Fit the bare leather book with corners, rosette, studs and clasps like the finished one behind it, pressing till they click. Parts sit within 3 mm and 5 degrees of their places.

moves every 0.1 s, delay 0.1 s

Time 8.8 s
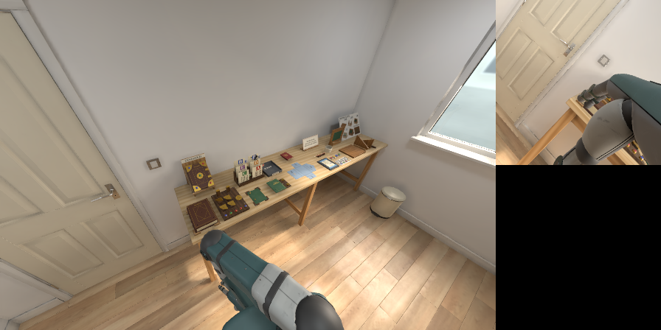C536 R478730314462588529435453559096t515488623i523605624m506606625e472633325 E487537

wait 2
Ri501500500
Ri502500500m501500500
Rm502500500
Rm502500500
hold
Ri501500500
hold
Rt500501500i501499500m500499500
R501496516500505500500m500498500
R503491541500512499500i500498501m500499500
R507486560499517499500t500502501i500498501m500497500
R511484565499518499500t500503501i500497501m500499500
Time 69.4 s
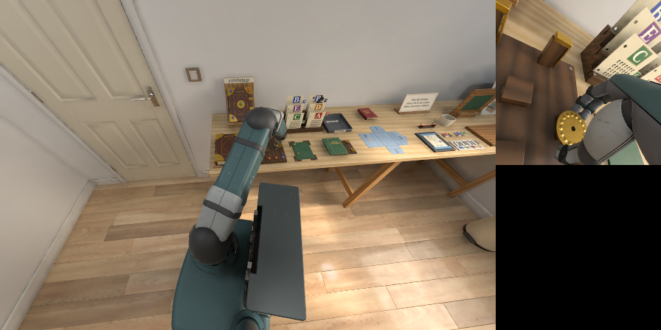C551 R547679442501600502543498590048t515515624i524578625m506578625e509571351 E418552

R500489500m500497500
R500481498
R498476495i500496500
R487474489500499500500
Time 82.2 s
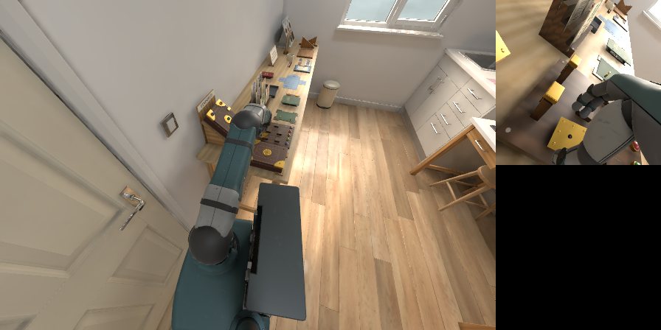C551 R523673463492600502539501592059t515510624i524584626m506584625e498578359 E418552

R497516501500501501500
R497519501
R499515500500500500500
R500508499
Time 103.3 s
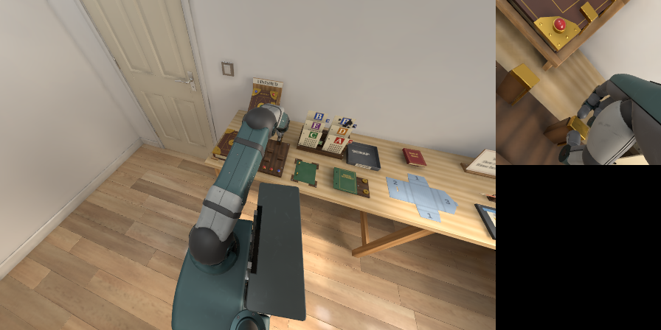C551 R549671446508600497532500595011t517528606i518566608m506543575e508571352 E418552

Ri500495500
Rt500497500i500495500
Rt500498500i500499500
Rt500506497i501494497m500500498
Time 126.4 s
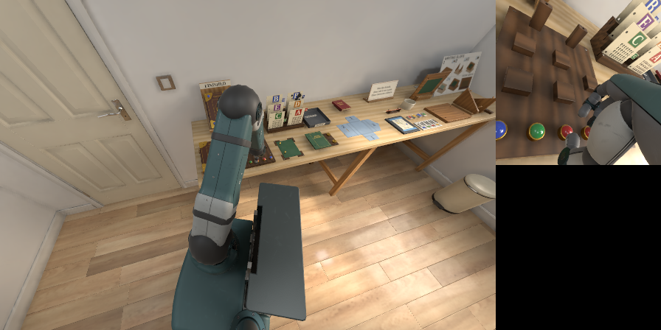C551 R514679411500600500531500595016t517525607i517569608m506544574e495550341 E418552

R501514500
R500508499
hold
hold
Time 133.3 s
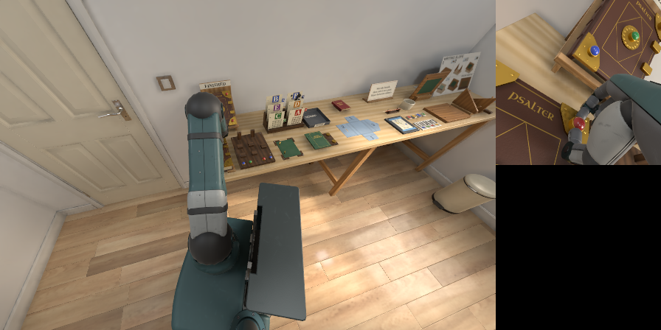C551 R460675444499600506492494600007t517532606i518561608m507546562e471560353 E418552

R500500500t499498500i499502500
R500499500t499495500i498504500
Rt499492500i498508499m500499503
Rt500493500i499508499m500498507
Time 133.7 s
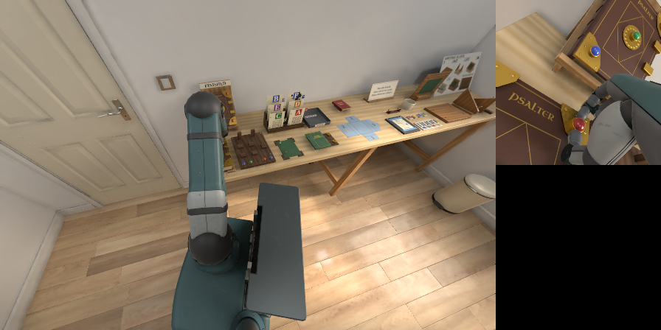C551 R460674443500600505492495600011t516528606i518564608m507546562e471559351 E418552

R500500500t501497500i500504499m500498507
Rt501498501i500501500m500499507
R501498498m500500505
R505483493500501500500m500500504
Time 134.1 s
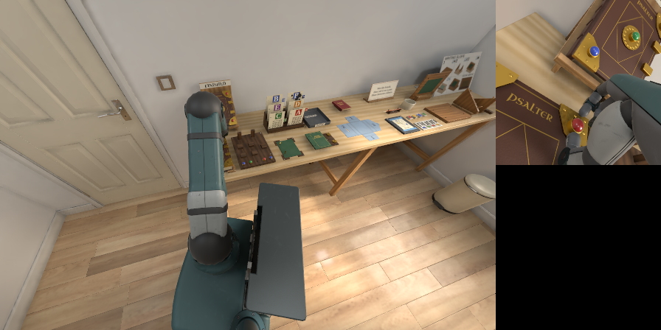C551 R460674443500600505492495600016t517526606i517570607m507543570e471559351 E418552

R512469486500502500500t500498501
R523474474499504500500t500500501
R532489465498506500500t500501500
R536499460498507500500
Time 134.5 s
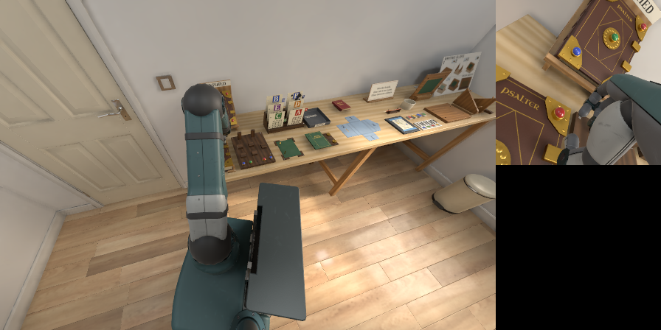C551 R467665436500600504496496600017t517524607i517569608m507543574e473551345 E418552

R538501459498507500500
R538500458498508500500
R538500458498508500500
R538502460498508500500
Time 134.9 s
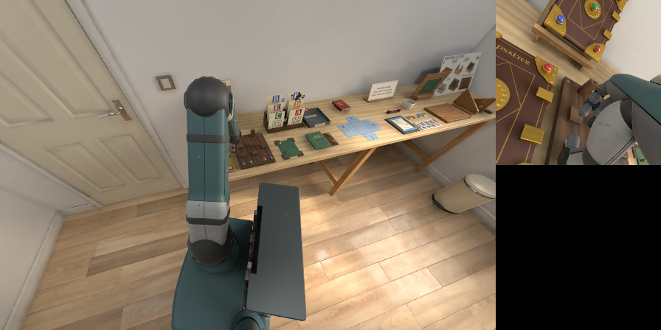C551 R482665418500600502507498600016t517525607i517569608m507543574e479544336 E418552

R535506463498508500500
R524516475498506500500
R513525487
R505529496
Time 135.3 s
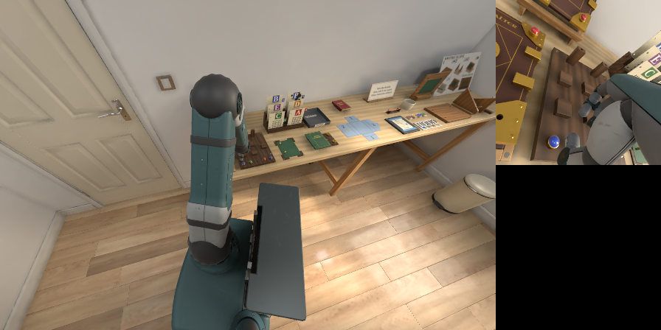C551 R493669406500600500517500599016t517525607i517569608m507543574e484540332 E418552

R502527499
R501517500
hold
hold
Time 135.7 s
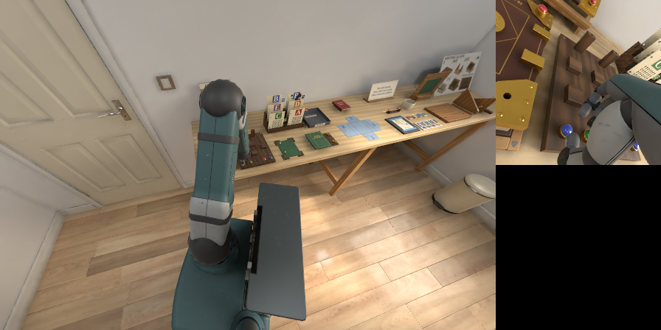C551 R494678405500600499517501599016t517525607i517569608m507543574e486546338 E418552

hold
R500508500501500500500
R500516500
R500518500
R500514500
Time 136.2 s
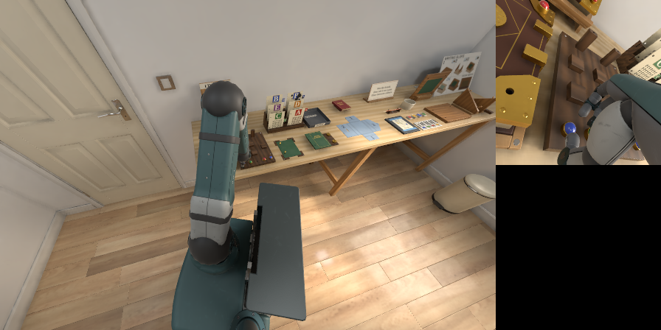C551 R494681405500600500517500599016t517525607i517569608m507543574e487548341 E418552

R500508500
hold
hold
Rt500505500i500495501
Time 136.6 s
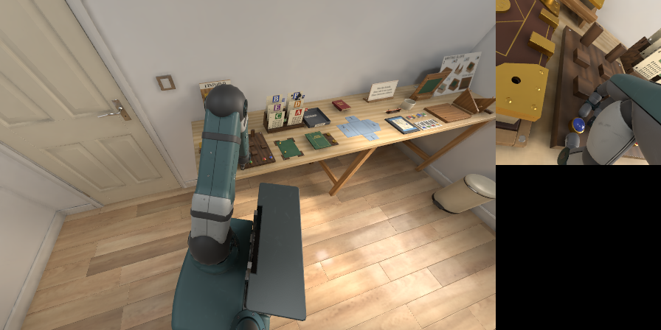C551 R494685405500600500517500599016t517525607i517569607m507543574e487551343 E418552

hold
hold
Ri501495500
Ri501494500
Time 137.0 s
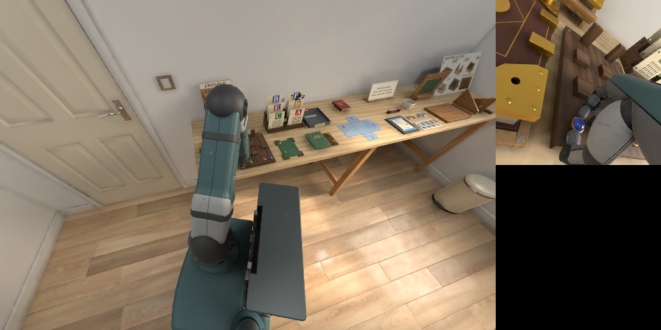C551 R494685405500600500517500599010t517529607i517565608m507543574e487551343 E418552

hold
Rt500498499i500499499
Rt500503498i500497498m500500499
Rt501507496i501494496m500500497
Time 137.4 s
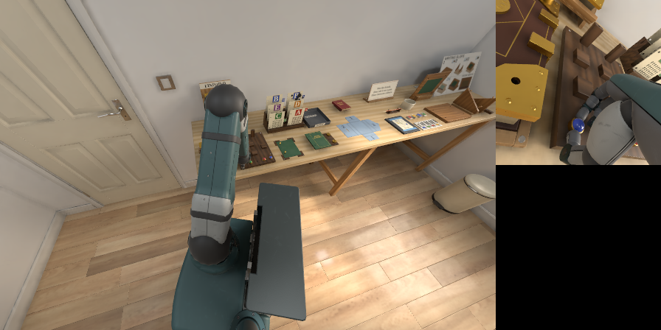C551 R494685405500600500517500599009t517529606i518561608m507543574e487551343 E418552

Rt501510496i501492496
Rm500500497
Rt501509496i502490495m500500497
Rm500500497
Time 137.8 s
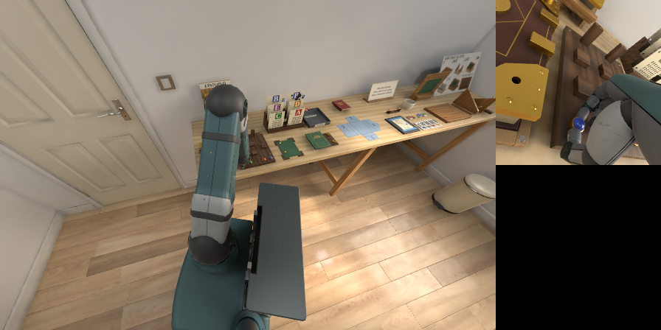C551 R494685405500600500517500599006t518531606i518561608m507543570e487551343 E418552

Ri502489495m500500497
hold
R500499500m500500497
R500494500
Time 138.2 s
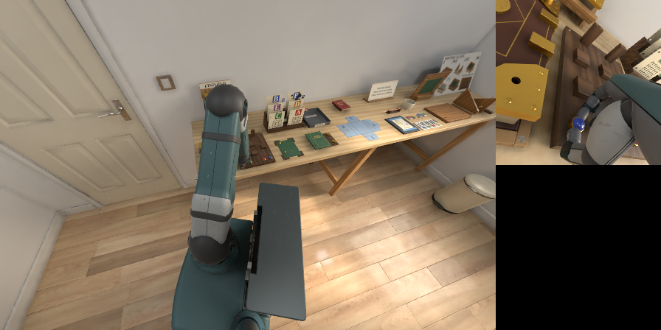C551 R494685405500600500517500599006t518531606i518561608m507543567e487551343 E418552

R500488500
R501477500m500501498
R499467500
R493459503500499500500
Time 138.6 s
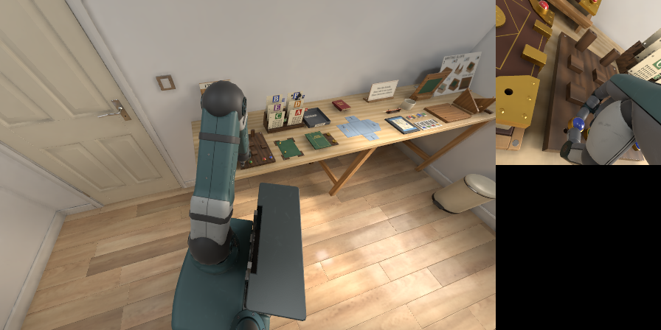C551 R494678405500600500517500599006t518531606i518561608m507544564e486548340 E418552

R484459508500496500500
R469473515500493500500
R457489522500490500500
R449499525500488500500
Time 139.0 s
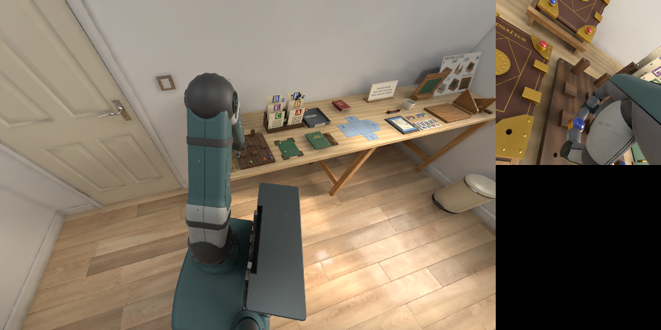C551 R485665410500600501510499599006t518531606i518561608m507544564e482540331 E418552

R447500526500488500500
R447499525500489501500
R447500525500490501500
R447500525500490501500
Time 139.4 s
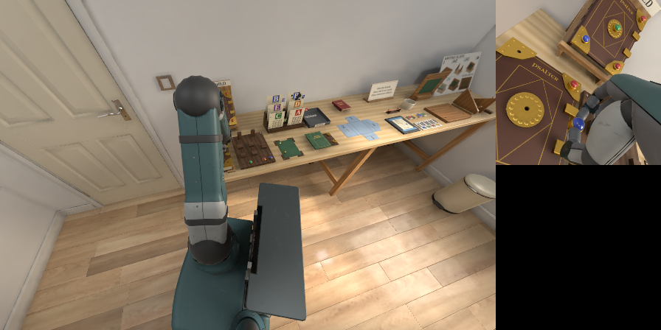C551 R465665420500600500494500600006t518531606i518561608m507544564e474543335 E418552

R447500525500490500500
R447500524501491500500
R448501523501492501500
R457506519501494501500
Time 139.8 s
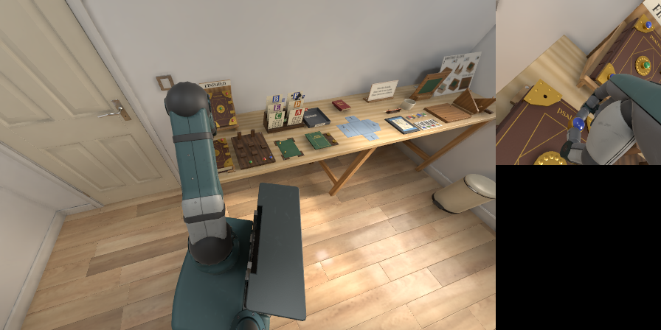C551 R444665430500600500480500598006t518531606i518561608m507544564e466549341 E418552

R468511514500495500500
R483509508
hold
hold
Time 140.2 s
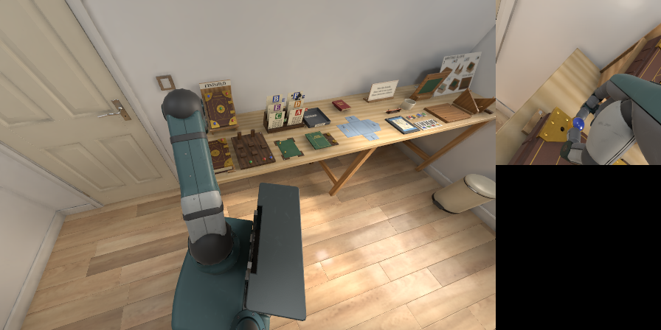C551 R433668435500600499474501597006t518531606i518561608m507544564e460555346 E418552

R499499499t499508496i502489494m500501499
hold
R500500500
R500502500501500500500t500514493i503484490
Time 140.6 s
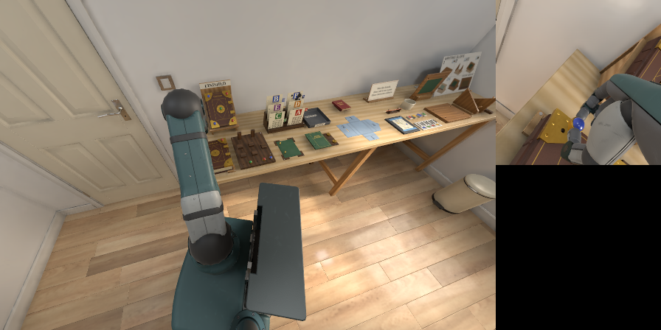C551 R432668435500600500475500597007t517531606i518561608m507545563e460555346 E418552

R499507500502500500500t502519489i505480486
R498510500
R499508501501500500500t503520489i502478486
R500505501
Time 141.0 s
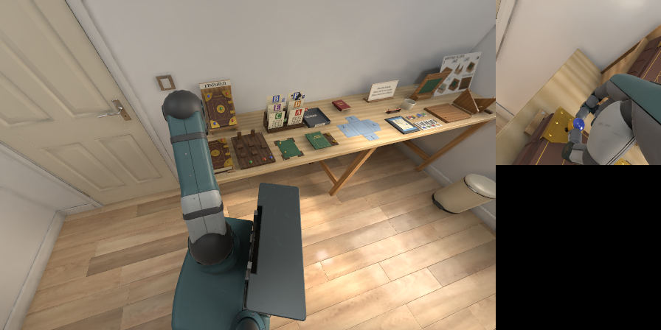C551 R432671435500600502474498597007t517532607i518561608m507545563e460556347 E418552

R500503500
R500502499
R501501499
R501501499
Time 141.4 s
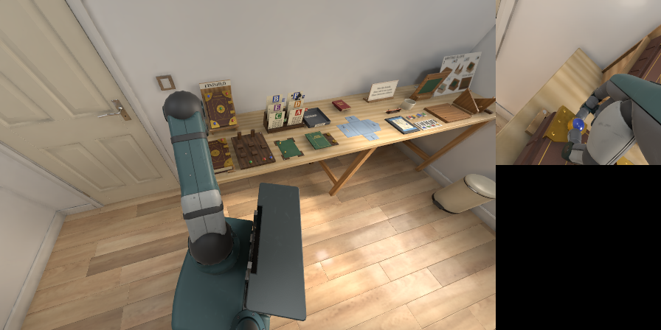C551 R432672435499600502474498597007t517531607i518561609m507545563e459557348 E418552

R501502500
R500504500
R500505500
R500504500
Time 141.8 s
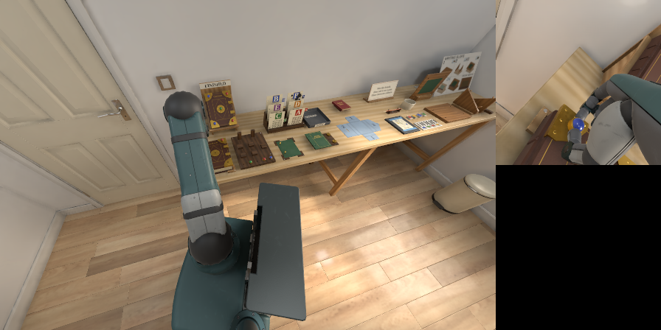C551 R432673435500600502474498597007t517531607i518561609m507545563e459558348 E418552

hold
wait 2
R500503500t503524485i505476482
R500506500t504525485i506475481
R500509499t504525484
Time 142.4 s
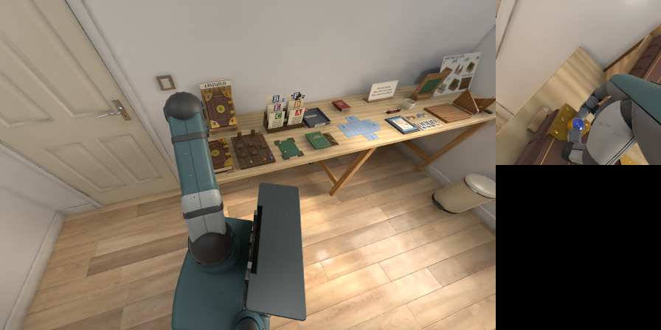C551 R432674435499600502474498597007t517531607i518560609m507545563e459558349 E418552

R500511499
R500514499
R500516499i506475482
R501516500
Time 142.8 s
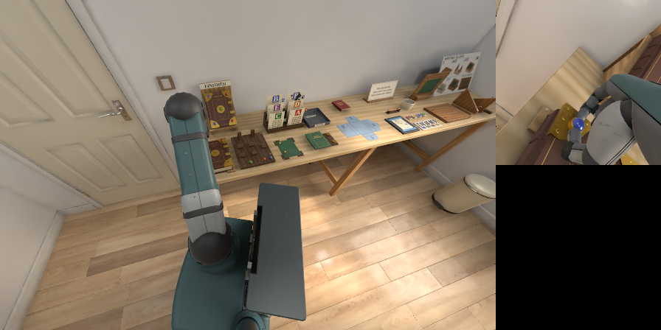C551 R432674436499600503474497597007t517531607i518561609m507545563e459559350 E418552

hold
hold
R500509500t502514494i503486493
R500503500t499500500i500499500
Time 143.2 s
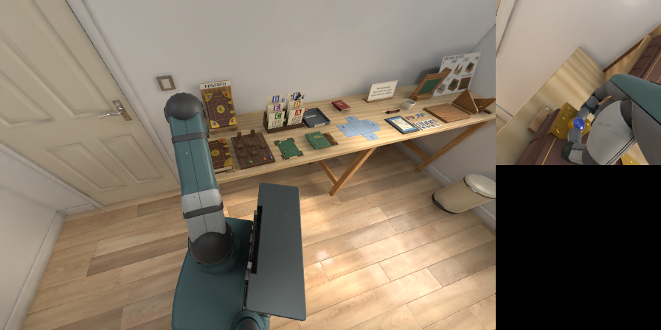C551 R432675436499600503474496597007t517531606i518561608m507545563e459559350 E418552

R500502500t500498500i500502500
R500501500t499495500i499504500
Rt499492500i498509500m500499503
Rt499492500i498509499m500499506
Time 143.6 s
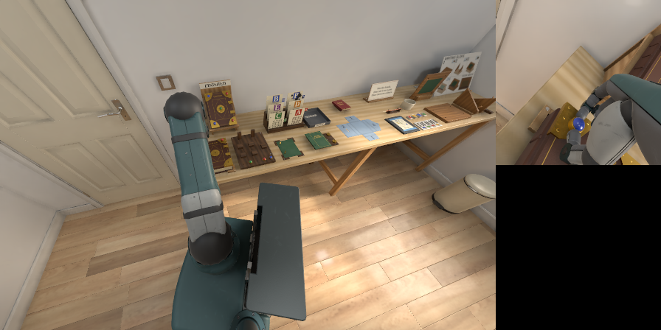C551 R432674435500600502474498597011t517528606i518563608m507545563e459559349 E418552

Rt500497500i498508499
Rt500501500i499505499m500500506
R501496500i500499500m500500505
R507481497500501500500m500499505
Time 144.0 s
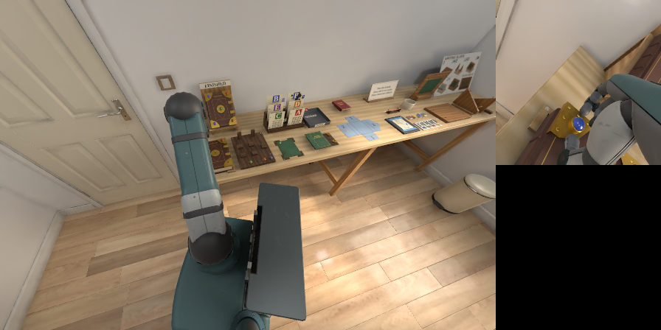C551 R432675435500600502474498597019t517524607i517572607m507544570e459559349 E418552

R516467494500503500500
R532473487499506500500i500498500
R546488483499508500500i500499500
R553499480499509500500
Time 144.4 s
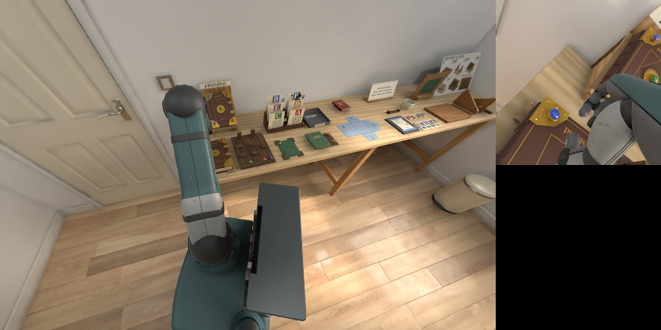C551 R442665432499600502480498598016t517525606i517569608m507543574e463551343 E418552

R555501480499510500500
R555500479499510500500
R556500480499510499500
R556500480500511499500
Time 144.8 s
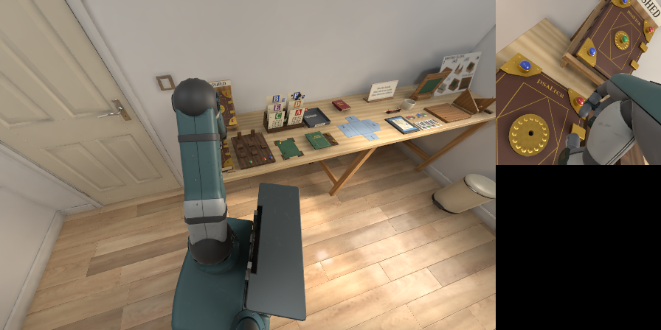C551 R461665424499600501492499600016t517525606i517569608m507543574e472546338 E418552

R556501480499511500500
R556500480499512500500
R556501480499512500500
R556501480500512499500
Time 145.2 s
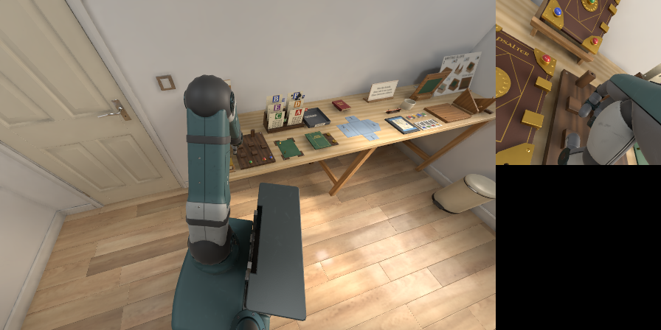C551 R485665415499600500511500599016t517525606i517569608m507543574e480542334 E418552

R552505481499511499500
R537515486499508500500
R520525493
R508530498500501499500
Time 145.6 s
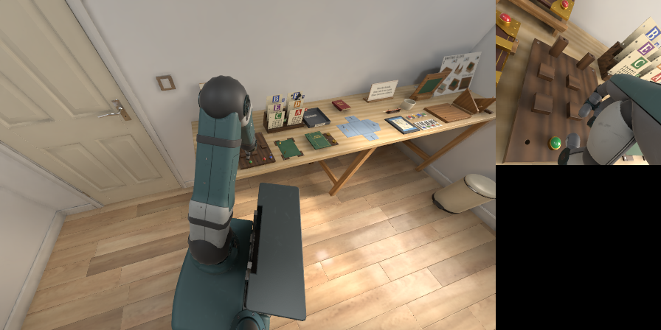C551 R503669409499600500524500597016t517525606i517569608m507543574e488542333 E418552

R503528499
R502517499
hold
R500500500
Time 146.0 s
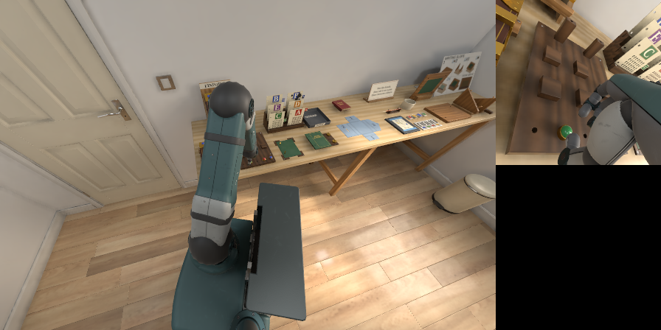C551 R504678408500600500524500597016t517525606i517569608m507543574e490548339 E418552

hold
R500502500
R500508500500501500500
R500515500500501501500
R500517500
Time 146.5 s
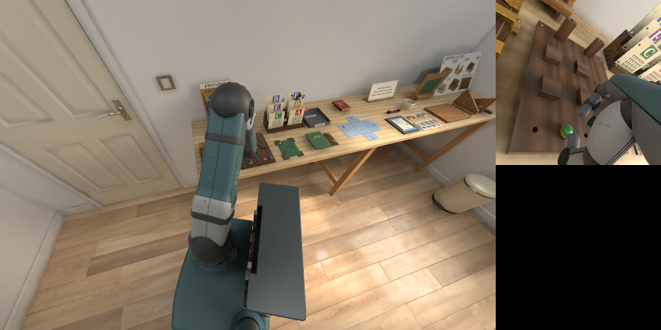C551 R504679408500600500524500597016t517525606i517569608m507543574e491549340 E418552

R500514500
R500508499
hold
hold
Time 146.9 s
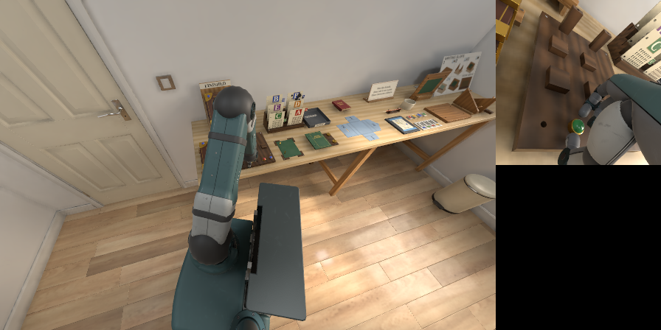C551 R504685408500600500525500597016t517525606i517569608m507543574e492552344 E418552

Rt501504500i501495500
hold
Rt501504500i501495500
Rt500503500i500495500
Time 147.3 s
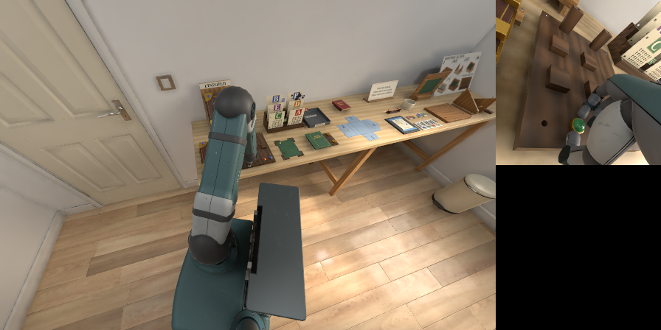C551 R504685408500600500525500597011t517528607i518565608m507543574e492552344 E418552

Rt500502500i500495500
Rt500502500i500495500
Rt500499499i500499499
Rt501503498i501496498m500500498
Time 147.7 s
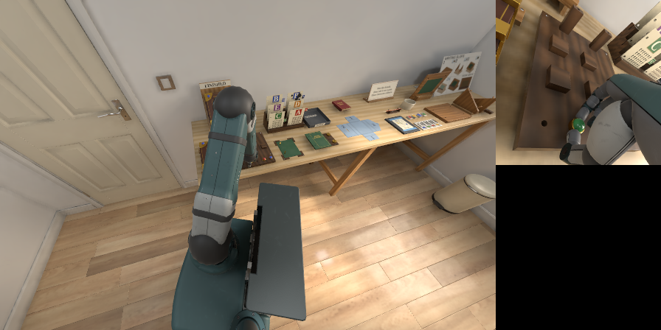C551 R504685408500600500525500597007t517530607i518561608m507543574e492552344 E418552

Rt501508496i502493496m500500497
Rt501509496i502492496m500500497
Rt500510496i501490495m500500497
Ri501489495m500500497
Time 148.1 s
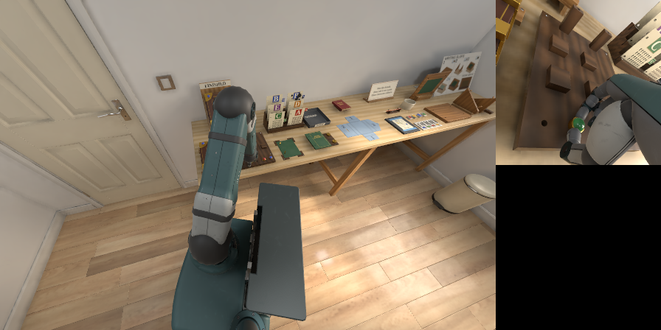C551 R504685408500600500525500597006t518531606i519561608m507543571e492552344 E418552

Rm500500497
Rm500500497
hold
Rm500500497
hold
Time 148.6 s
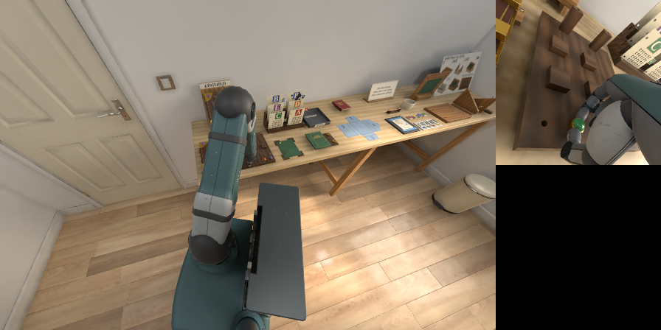C551 R504685408500600500525500597006t518531607i518561608m507543567e492552344 E418552

R500498500
R500493500m500501498
R500484500
R500474500
